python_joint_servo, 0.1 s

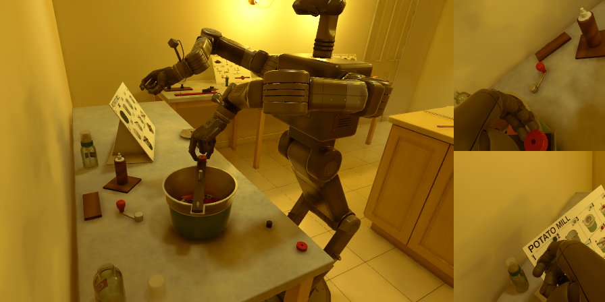R joints 120 57 -117 123 -137 86 -17, 526 -296 332, 74 20 -64, 26 -97 0, 27, tips 16 17 106, 16 76 107, 6 44 74, -10 40 66, -22 39 60. L joints 98 9 -105 113 -123 86 -68, 400 -41 170, 0 0 -100, -100 -6 0, 21, tips 15 -30 124, 24 -68 125, 6 -65 125, -10 -42 56, -22 -42 51. Torso joints 377. Base. Camera 722 720 584, -43 -80 -43, -89 45 5
right.servo_j([2.090, 0.990, -2.050, 2.148, -2.393, 1.496, -0.302])
right.gripper.move(0.027)
right.move_thumb(0.016, 0.017, 0.106)
right.move_index(0.016, 0.076, 0.107)
right.move_middle(0.006, 0.044, 0.074)
right.move_ring(-0.010, 0.040, 0.066)
right.move_little(-0.022, 0.039, 0.060)
left.servo_j([1.713, 0.161, -1.840, 1.966, -2.154, 1.509, -1.188])
left.gripper.move(0.021)
left.move_thumb(0.015, -0.030, 0.124)
left.move_index(0.024, -0.068, 0.125)
left.move_middle(0.006, -0.065, 0.125)
left.move_ring(-0.010, -0.042, 0.056)
left.move_little(-0.022, -0.042, 0.051)
torso.move(0.377)
base.move(0.000, 0.000, 0.000)

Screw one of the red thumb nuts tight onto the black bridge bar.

right.servo_j([2.093, 0.992, -2.049, 2.149, -2.392, 1.496, -0.305])
right.gripper.move(0.028)
right.move_index(0.017, 0.077, 0.107)
right.move_little(-0.021, 0.039, 0.060)
left.servo_j([1.736, 0.328, -1.876, 2.041, -2.221, 1.119, -1.673])
left.gripper.move(0.007)
left.move_thumb(0.017, -0.042, 0.120)
left.move_index(0.023, -0.062, 0.123)
left.move_middle(0.006, -0.059, 0.123)
left.move_little(-0.021, -0.042, 0.051)
